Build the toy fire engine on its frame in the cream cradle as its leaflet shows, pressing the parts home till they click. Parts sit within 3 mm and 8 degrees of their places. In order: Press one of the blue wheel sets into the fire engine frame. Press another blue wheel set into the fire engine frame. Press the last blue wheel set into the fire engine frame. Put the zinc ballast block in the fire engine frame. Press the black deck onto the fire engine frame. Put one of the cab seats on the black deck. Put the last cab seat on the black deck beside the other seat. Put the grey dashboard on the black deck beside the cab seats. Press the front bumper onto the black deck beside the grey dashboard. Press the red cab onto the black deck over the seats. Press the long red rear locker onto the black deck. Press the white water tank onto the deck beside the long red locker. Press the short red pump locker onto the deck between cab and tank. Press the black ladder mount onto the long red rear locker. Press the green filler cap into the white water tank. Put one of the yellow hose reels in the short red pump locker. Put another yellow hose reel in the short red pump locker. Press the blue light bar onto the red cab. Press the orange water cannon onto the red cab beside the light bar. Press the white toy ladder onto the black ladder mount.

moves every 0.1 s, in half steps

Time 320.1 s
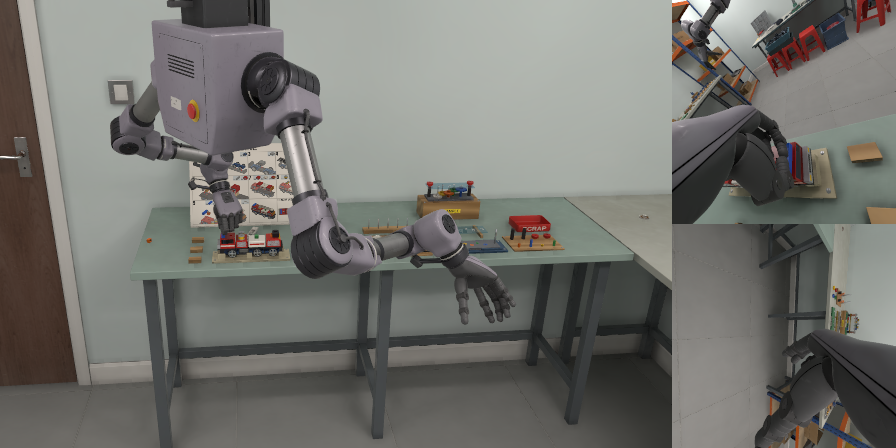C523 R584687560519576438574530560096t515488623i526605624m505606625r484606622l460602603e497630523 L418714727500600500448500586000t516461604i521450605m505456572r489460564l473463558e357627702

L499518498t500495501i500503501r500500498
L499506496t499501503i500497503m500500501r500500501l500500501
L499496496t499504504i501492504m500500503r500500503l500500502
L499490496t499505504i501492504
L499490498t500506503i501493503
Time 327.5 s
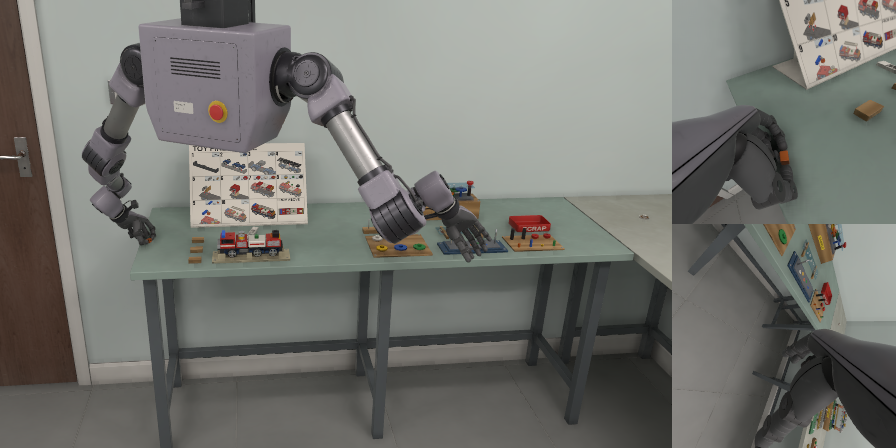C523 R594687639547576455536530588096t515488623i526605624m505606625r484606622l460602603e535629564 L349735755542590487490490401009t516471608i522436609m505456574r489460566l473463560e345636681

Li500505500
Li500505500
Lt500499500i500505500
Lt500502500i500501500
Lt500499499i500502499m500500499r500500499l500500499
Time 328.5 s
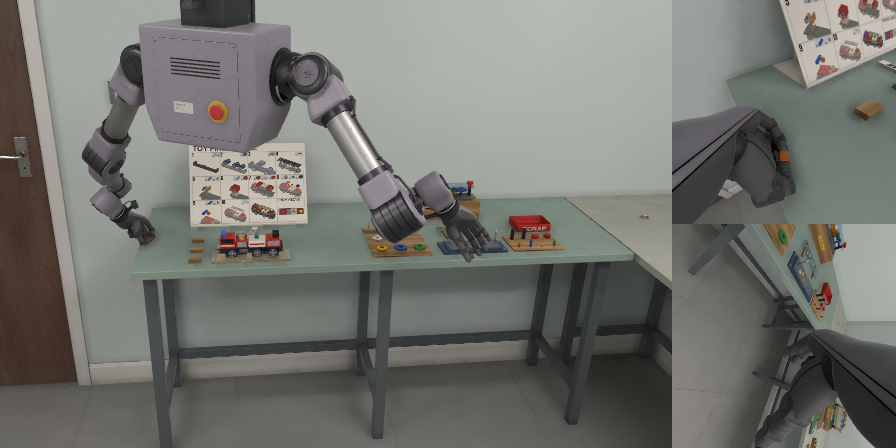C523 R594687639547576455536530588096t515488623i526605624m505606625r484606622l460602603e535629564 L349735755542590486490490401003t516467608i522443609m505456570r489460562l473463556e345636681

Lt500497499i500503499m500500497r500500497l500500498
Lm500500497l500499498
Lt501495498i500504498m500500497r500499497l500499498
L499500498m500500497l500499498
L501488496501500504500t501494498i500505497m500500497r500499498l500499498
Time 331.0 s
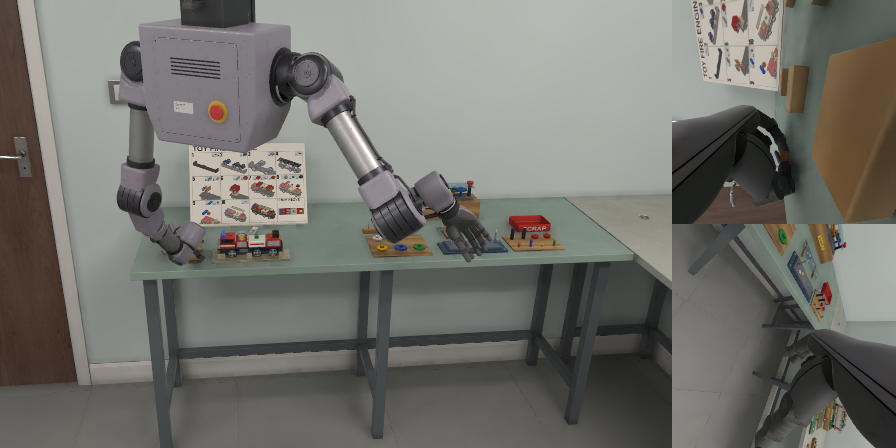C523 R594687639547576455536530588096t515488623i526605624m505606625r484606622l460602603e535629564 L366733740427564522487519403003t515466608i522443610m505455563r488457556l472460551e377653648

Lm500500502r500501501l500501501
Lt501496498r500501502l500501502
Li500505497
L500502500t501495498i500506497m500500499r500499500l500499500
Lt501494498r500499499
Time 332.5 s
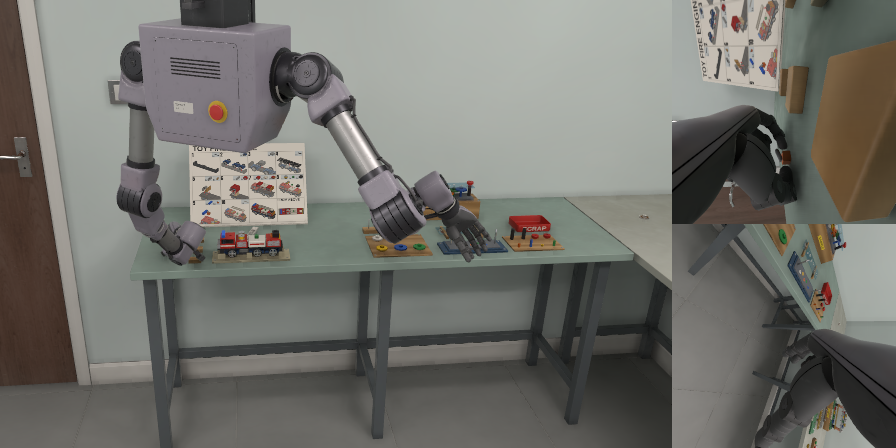C523 R594687639547576455536530588096t515488623i526605624m505606625r484606622l460602603e535629564 L367733740427565522487519403013t515473608i523435610m505456566r488459559l473461554e377653648

Lt501503500i500498500m500500506r500501505l500501504
Ll500500503
Lm500500502r500500502l500500502
Lt501501501
L500500500
hold
L500500500t501501501
hold
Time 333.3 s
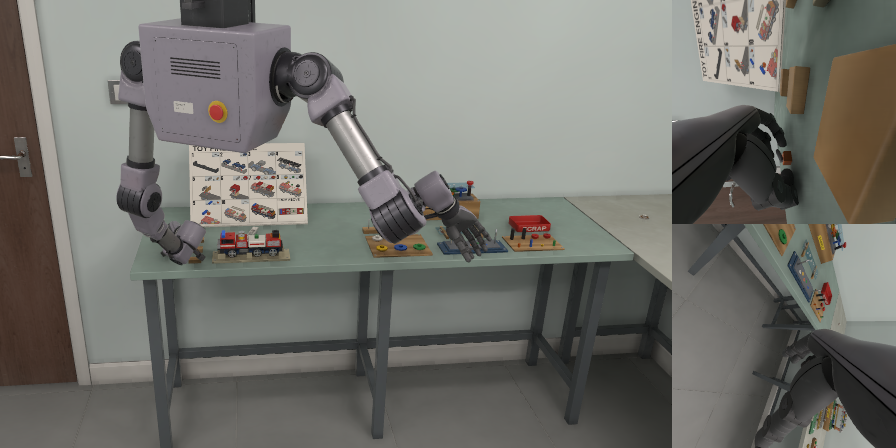C523 R594687639547576455536530588096t515488623i526605624m505606625r484606622l460602603e535629564 L367733740427565522487518403018t515476608i523431610m505457574r489460566l473462560e377653648

hold
L500484500
L500466500t501501500
L499440498499506498500t500500499
L498424499498516492500
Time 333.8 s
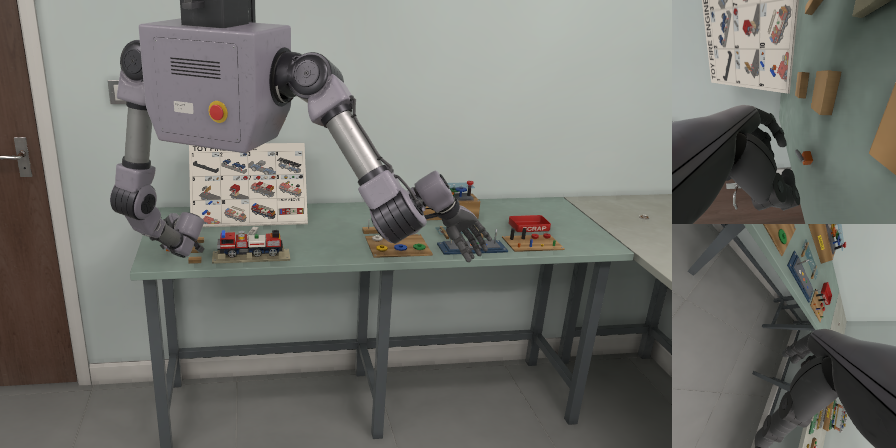C523 R595687639547576455536530588096t515488623i526605624m505606625r484606622l460602603e535629564 L367726740428565523485518403019t516477609i523431610m505457574r489460566l473462560e374653643

L495432497491534484500
L495452497487552475500t500499500
L497472497483562471500
L497486497480562473500
L498496499482548480500
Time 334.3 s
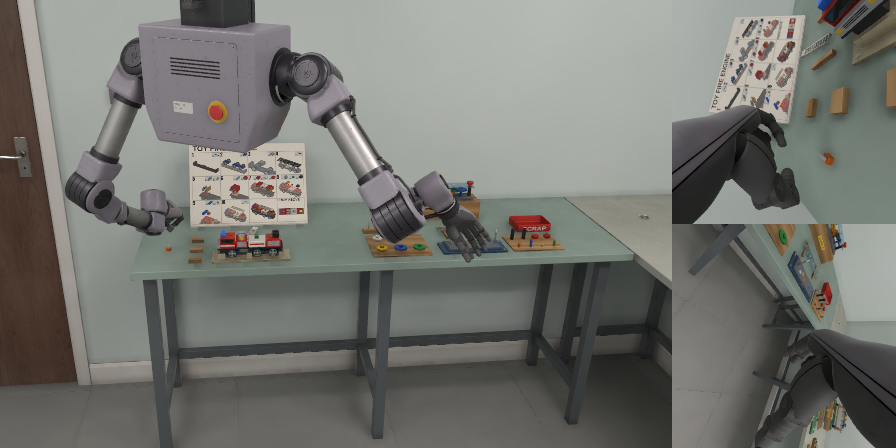C523 R594687638547576455536530588096t515488623i526605624m505606625r484606622l460602603e535629564 L367715740461583540443513419018t516476608i523431610m505457574r489460566l473462560e351644632

L499498502488532487500
L500500500489526491500
L498500501487526491500
L498500501485528492500
L498500501483532492500
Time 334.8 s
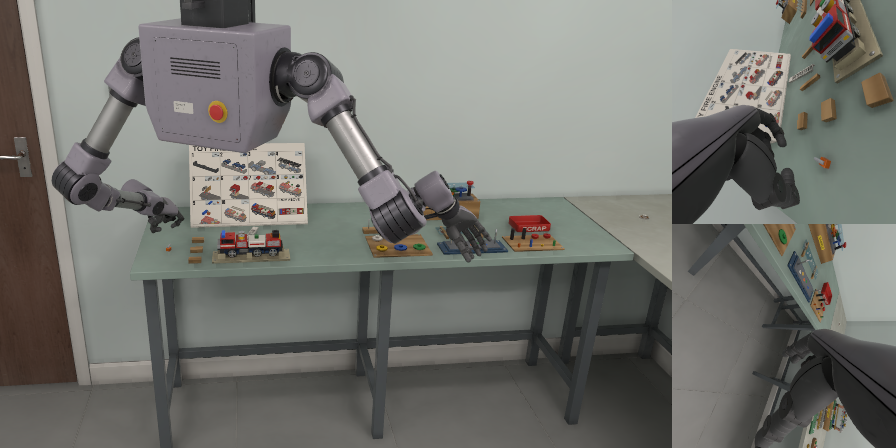C523 R594687638547576455536530588096t515488623i526605624m505606625r484606622l460602603e535629564 L367715740478589539427511432018t516476608i523431610m505457574r489460566l473462560e342639636

L499500498481536493500
L500500500479538492500
L501500502475544493500
L501498504471550494500
L501500504465558495500
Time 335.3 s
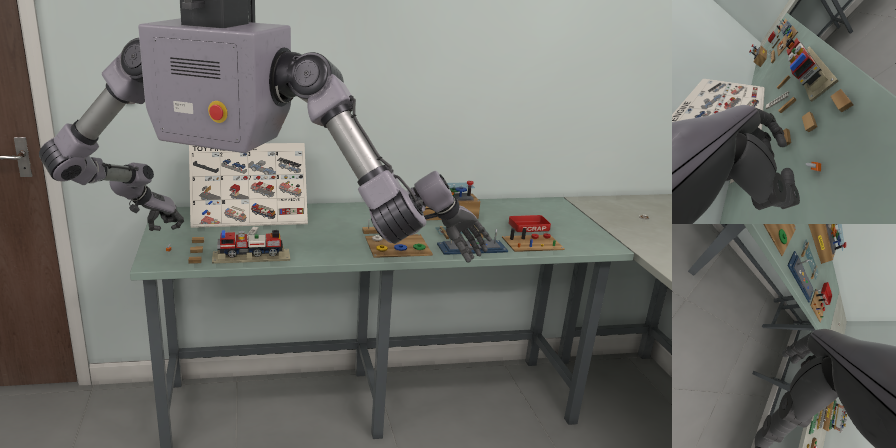C523 R594687639547576455536530588096t515488623i526605624m505606625r484606622l460602603e535629564 L368716740497597523406504468018t516476608i523431610m505457574r489460566l473462560e329630653

L502504506464560498500
L504522505467556501500
L503546503472546504500
L504554499480530502500
L506544498490512501500
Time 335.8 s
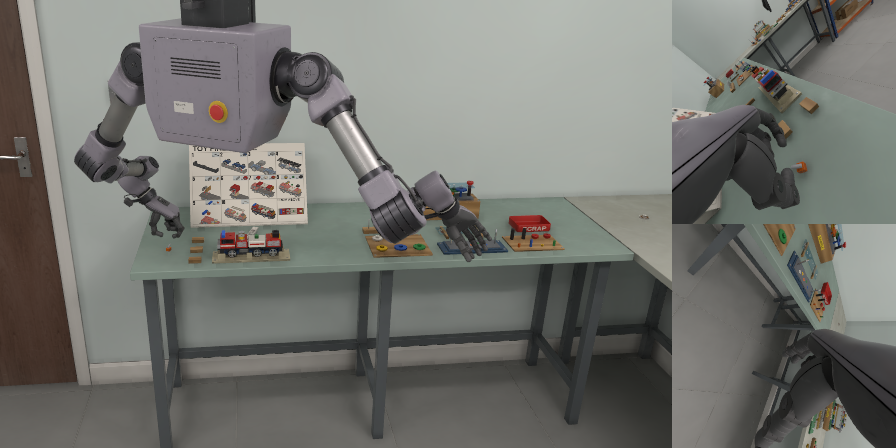C523 R595687639547576455536530588096t515488623i526605624m505606625r484606622l460602603e535629564 L369724740501600501400501507018t516476608i523431610m505457574r489460566l473462560e343637673

L499532496
L499518498
L500508500
hold
hold
hold
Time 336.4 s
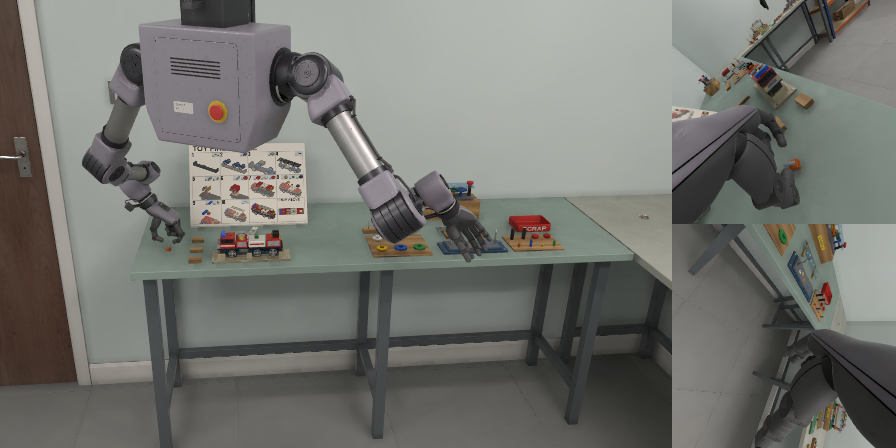C523 R594687638547576455536530588096t515488623i526605624m505606625r484606622l460602603e535629564 L369728740500600500400500507018t516476608i523431610m505457574r489460566l473462560e347639675

hold
L500518500500502500500t500498500i500502500
L500534500t500499500
L502536501500502500500t500496499i500504498m500500498r500500498l500500498
L500528500t500501500i500501500m500500501r500500501l500501500
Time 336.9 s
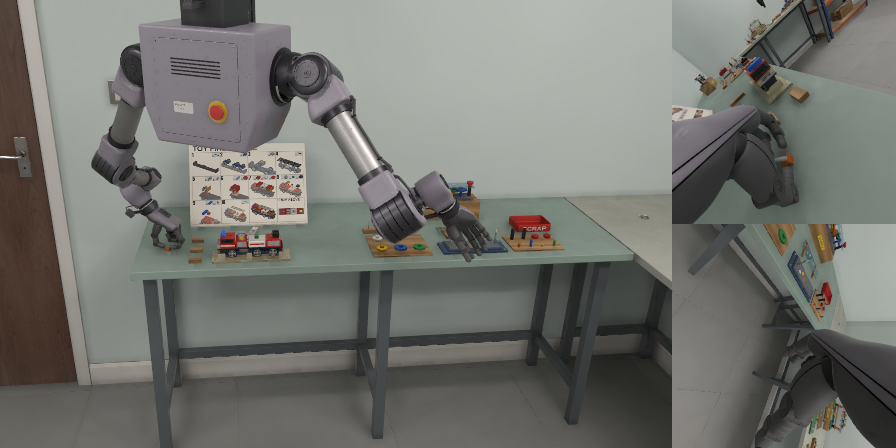C523 R594687639547576455536530588096t515488623i526605624m505606625r484606622l460602603e535629564 L369734740501600500400501508014t516474608i523434609m505457573r489460565l473462559e352640679

L498516501t500499500i500502500m500500499r500499500l500500499
L500506500t499501501i500499501m500500501r500500501l500500501
hold
hold
Lm500500501
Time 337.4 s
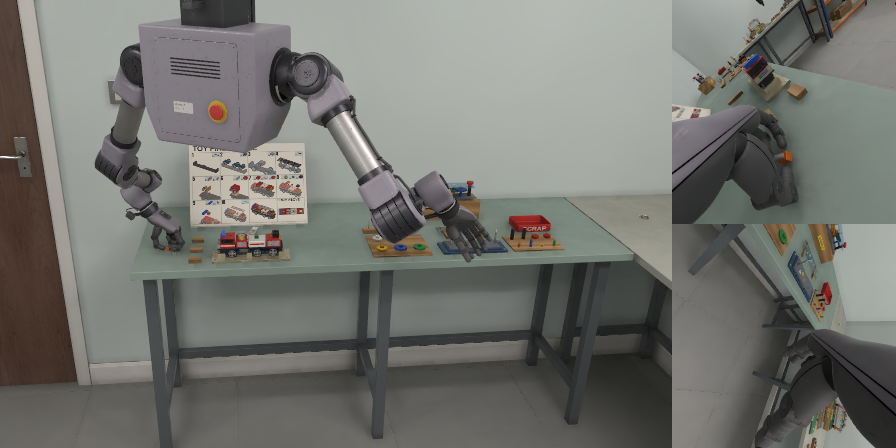C523 R594687639547576455536530588096t515488623i526605624m505606625r484606622l460602603e535629564 L369735740500600500400500508014t515474608i523433609m505457574r489460566l473462559e354641680

Lt500498500i500502500
L499500498t500495500i500505500
L499498498
Li500505500
Lt500498500i500505500
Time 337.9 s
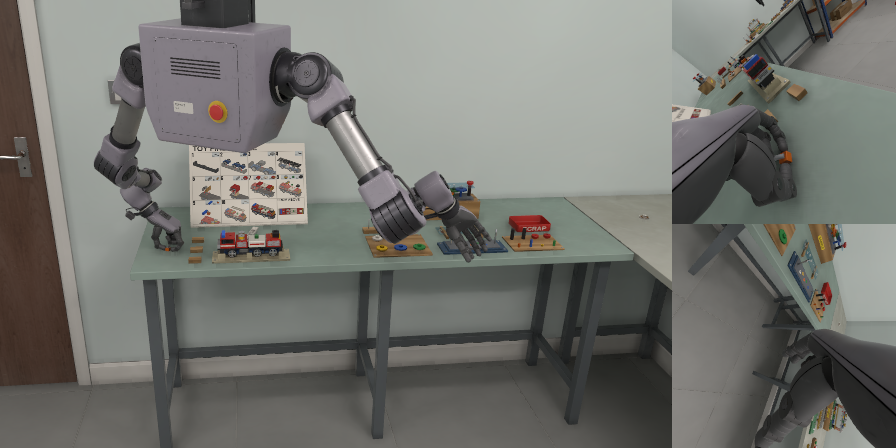C523 R594687638547576455536530588096t515488623i526605624m505606625r484606622l460602603e535629564 L369735740500600500400500508007t516469608i522439609m505457574r489460566l473462559e353641680

Li500505500
Lt500498500i500505500
Lt500497500i500505500
Lt500501500i500501500
L498490501t501498498i500502498m500500499
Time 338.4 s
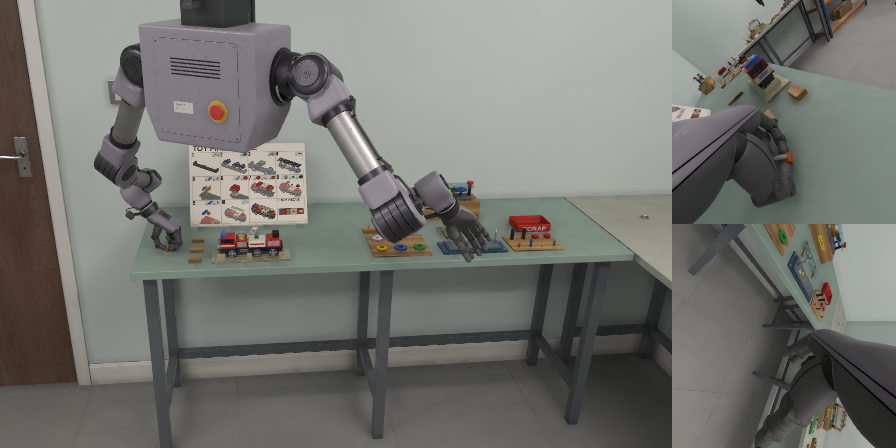C523 R594687639547576455536530588096t515488623i526605624m505606625r484606622l460602603e535629564 L369735740500600500400500508004t515469609i522444610m505457574r489460566l473462559e353641680

L498478499500498500500t501495497i500504497m500500497r500500497l500500498
L494458495501488502500t501492497i500506496
L490444488501474502500m500500497r500500497l500500497
L481438476500454500500t501493498i500507497m500500497r500500497
L477438469499438498500m500500497l500500498
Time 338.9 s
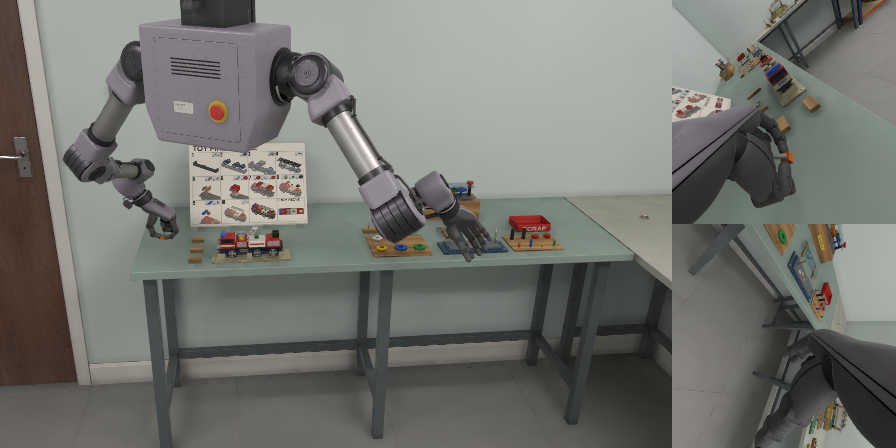C523 R595687639547576455536530588096t515488623i526605624m505606625r484606622l460602603e535629564 L367723737499600500401499489002t515467608i522444609m505456570r489460562l473462557e338635667

L476444465499434498500m500500497r500500497l500500498
L480452468501438498500m500500497r500499497l500500498
L487464477502452499500
L491476484502466499500m500500497r500499497l500499498
L496488493501482498500
